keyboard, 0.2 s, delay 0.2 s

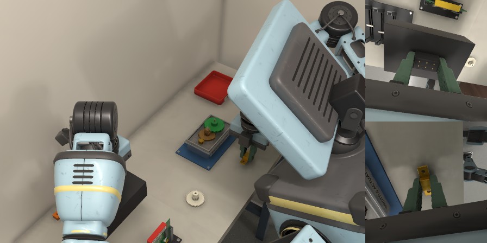R 195 932 820, 0 100 0, 83 0 -56, 15. L -149 741 551, 0 100 1, 57 -1 82, 39. Base. Camera 964, 1 70 72, 100 -1 0

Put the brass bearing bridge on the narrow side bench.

R> f3 x15 L> x39
